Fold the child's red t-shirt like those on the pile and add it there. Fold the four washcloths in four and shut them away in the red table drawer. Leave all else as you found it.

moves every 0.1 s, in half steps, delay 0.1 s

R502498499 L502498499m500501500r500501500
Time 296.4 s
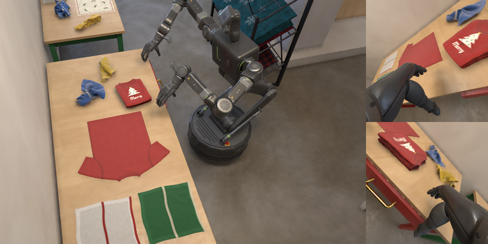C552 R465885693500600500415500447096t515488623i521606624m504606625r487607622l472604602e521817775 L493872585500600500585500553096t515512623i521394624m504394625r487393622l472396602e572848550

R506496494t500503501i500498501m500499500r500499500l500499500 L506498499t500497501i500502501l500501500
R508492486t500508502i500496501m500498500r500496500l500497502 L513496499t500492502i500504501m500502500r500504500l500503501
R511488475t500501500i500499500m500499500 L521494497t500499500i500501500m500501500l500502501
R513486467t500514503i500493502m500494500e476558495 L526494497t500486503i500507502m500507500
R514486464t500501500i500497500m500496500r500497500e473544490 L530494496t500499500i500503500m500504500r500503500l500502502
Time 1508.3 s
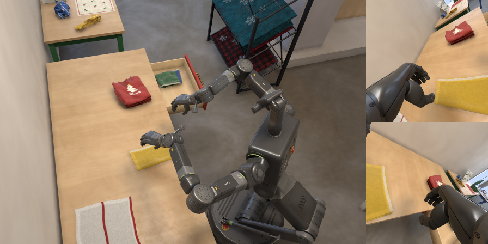C552 R511858547487599505406486531040t515520624i521575625m504575625r488575622l473577609e597814595 L478853485483598511582521446040t515480624i521426625m504426625r487425622l472424609e537811394

B503468568
B503465575
B504464578
B504463581
B504463580
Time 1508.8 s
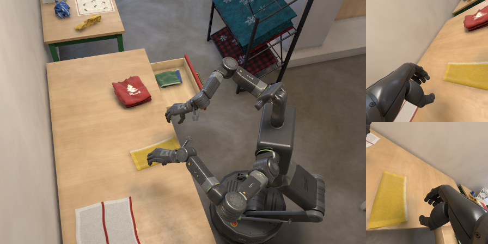C552 R505858529486599501401486507040t515520624i521575625m504575625r488575622l473577609e579814596 L487853461480598507592521468040t515480624i521426625m504426625r487425622l472424609e564811387

B504463580
B504464577
B503467572
B503469566
B503473558
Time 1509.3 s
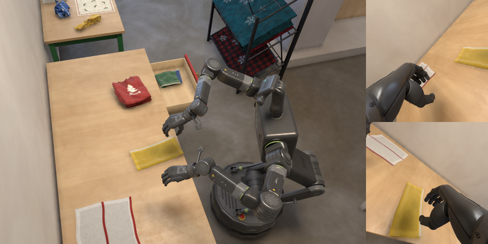C552 R503858508486599497403486479040t515520624i521575625m504575625r488575622l473577609e555814592 L505853438479598501598521495040t515480624i521426625m504426625r487425622l472424609e600811388

B502477549
B501482539
B501487528
B500493517
hold
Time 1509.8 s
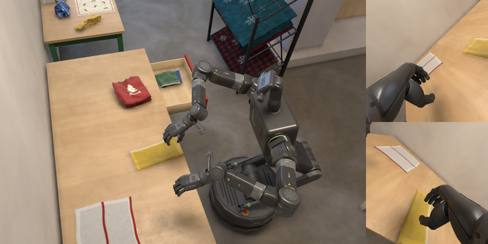C552 R505858496487599495407486465040t515520624i521575625m504575625r488575622l473577609e542814587 L517853427479598498597521510040t515480624i521426625m504426625r487425622l472424609e621811393

hold
hold
hold
hold
hold
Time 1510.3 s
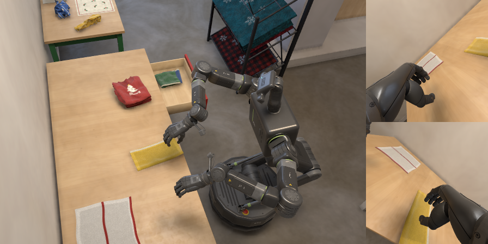C552 R505858495487599495408486464040t515520624i521575625m504575625r488575622l473577609e541814586 L518853426479598498597521510040t515480624i521426625m504426625r487425622l472424609e622811393

hold
hold
R504506511499500503500 L504500511500506500500
R508516521497498506500t500499500r500501500 L507504524500514500500
R513530534496498509500 L511510538501522502500
R516538539494496513500i500501500m500501500l500501500 L512512549501528502500
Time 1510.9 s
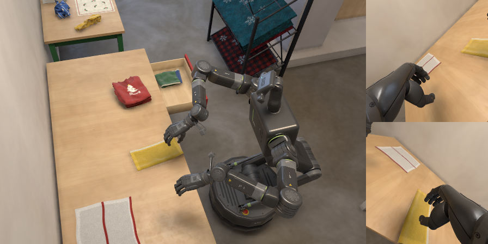C552 R506860498484599494408483464040t515519624i521575625m504575625r488575622l473577609e541815589 L519854429479598499598521504040t515480624i521426625m504426625r487425622l472424609e622811393

R519544544494496513500 L514514552499532503500
R519542544494496513500t500499500r500501500 L512514553499534503500
R519544544494496513500 L512514553501534502500
R518544543494496513500t500499500i500501500l500501500e509530548 L511514551501532502500
R517544545494496513500 L514514552501532502500
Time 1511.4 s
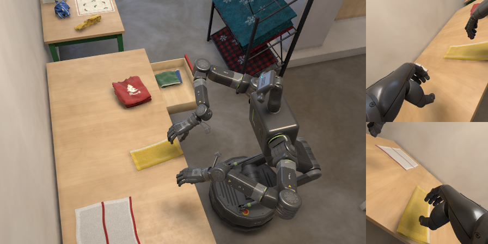C552 R510872509472595488413470462042t515518624i521576625m504576625r488576622l473578609e542824604 L522858443478597506594523476040t515480624i521426625m504426625r487425622l472424609e622814392

R517542545495496515500t500499500m500501500r500501500 L514514552501532502500
R519544544495496515500 L512514553501532502500e486500504
R518544543494496513500 L511514551501532502500
R515536538494498510500 L511512542501526502500
R512524528495498507500 L509508532501520502500
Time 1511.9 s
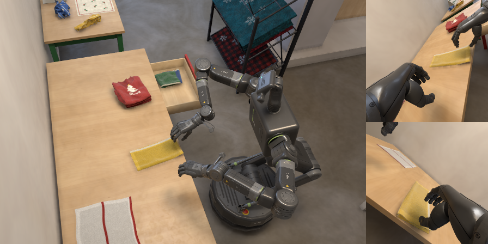C552 R513882518463591483417459461044t514518624i521576625m504577625r488577622l473579609e545832613 L524862454479597512585524454040t515480624i521426625m504426625r487425622l472424609e620815393

R506512515 L507502519
L502500508500504500500
hold
hold
R503498501
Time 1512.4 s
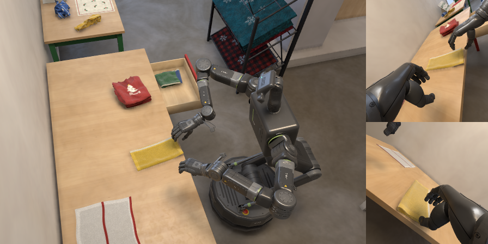C552 R514885520461590481419456461044t514518624i521576625m504577625r488577622l473579609e547836617 L525863457479597513582524448040t515480624i521426625m504426625r487425622l472424609e618816393

R503508501499500503500t501497500i500503500m500502500r500502500l500503500e498502497
R502528499499500505500e497518495
R500544500498500508500t500495500i500504500m500504500r500504500l500504500e499534494
R499546498496500509500e500540496
R500540500496500509500t500495500i500504500m500505500r500505500l500504500
R500534500495500507500
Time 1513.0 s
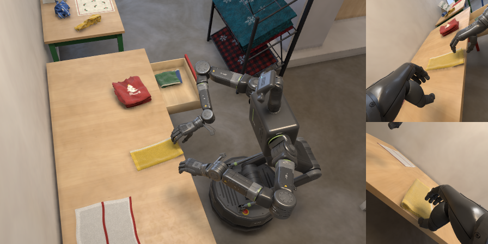C552 R513893520456587479421451462053t515513624i521580625m504581625r487581622l473583609e547843616 L525863457479597513582524448040t515480624i521426625m504426625r487425622l472424609e618816393

R500528500498500504500t500499500i500501500m500501500r500501500l500501500
R498522501501500495500
R497516499506500487500t500504500i500498500r500498500l500498500
R497512499509500483500t500509500i500496500m500499500
R499510498509500483500t500502500i500499500r500497500l500498500
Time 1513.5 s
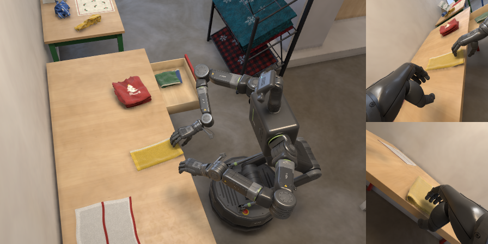C552 R513899520458588480420453462056t515511624i521582625m504583625r487583622l473585610e547846615 L525863457479597513582524448040t515480624i521426625m504426625r487425622l472424609e618816393

R498506501507500484500t500507500i500496500m500497500r500498500e492476491
Rt500499500i500498500m500498500r500498500
R504502502498500504500t500502500m500499500r500495500l500495500
R507504505494500513500t501507499i500495500m500497500r500494500l500494500
R510504506492500518500t500501500i500496500m500495500r500497500l500498500
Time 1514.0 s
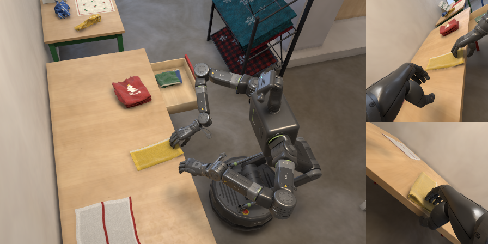C552 R513900520464592483417460460048t515517624i521579625m504581625r488578622l473580610e546844614 L525863457479597513582524448040t515480624i521426625m504426625r487425622l472424609e618816393

R513502506491500519500t500501500i500495500r500497500l499497500
R513504506491500519500i500496500m500495500
R514504508491500519500t500502500i500495500m500495500r500496500l500497500
R514502508491500519500m500495500l500497500
R515502510489500520500t500503500i500495500m500495500r500496500l500496500
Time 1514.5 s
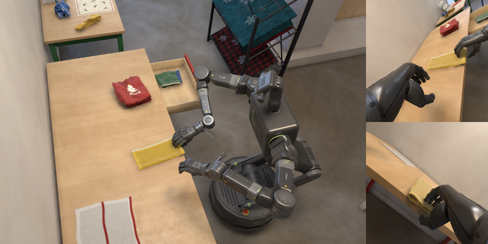C552 R514901520451584477424446463040t515520624i521574625m504576625r488574622l472576610e548850616 L525863457479597513582524448040t515480624i521426625m504426625r487425622l472424609e618816393

R514502508489500520500t500503501i500496500m500495500e510526506
R516504507491500519500i500495500m500495500r500496500l500496500
R515502505491500519500t500504500m500495500
R513502506491500519500t500505500i500495500m500494500r500496500l500496500
R511502507491500519500t500506499i500497499m500498499r500495500l500495500
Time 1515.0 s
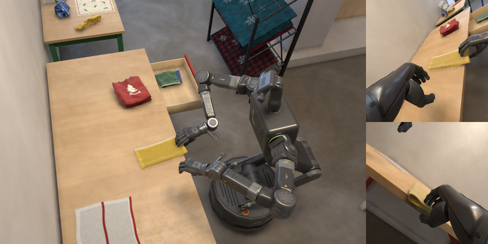C552 R517901522437571470436430469029t515525625i521569626m504569626r488568622l472570610e551858618 L525863457479597513582524448040t515480624i521426625m504426625r487425622l472424609e618816393

R510502506491500519500t500511497i500494498m500496498r500495500l500494500
R508504507491500519500t500503500i500495500m500495499r500497500l500497500
R506502503493500516500t500502501i500497501r500497500l500498500
Ri500497501m500496501
R501498502t500502501i500495500m500495500r500497499l500498500e497500495
